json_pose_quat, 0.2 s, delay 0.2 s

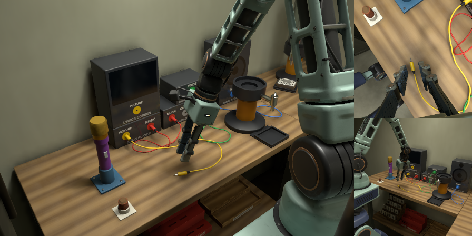R 438 1 86, 11 29 -95, 94 -33 0, 29. Base. Camera -145 456 671, 68 -50 -53, -60 -80 -1
{"arm": {"position": [0.438, 0.001, 0.086], "rotation": [0.091, -0.806, -0.570, -0.130], "gripper": 0.029}, "base": [0.000, 0.000, 0.000]}

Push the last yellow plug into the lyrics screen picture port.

{"arm": {"position": [0.432, -0.001, 0.084], "rotation": [0.091, -0.796, -0.586, -0.125]}}
